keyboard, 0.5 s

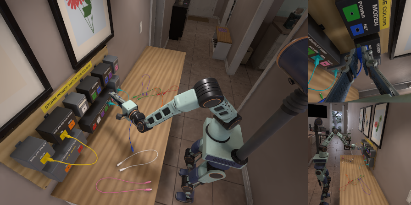R -196 636 659, -69 1 72, 0 -100 2, 11. Base. Camera 992, 5 71 70, 100 -7 0

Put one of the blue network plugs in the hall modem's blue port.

> a35 r4 w11 i1 q1 l1 x11
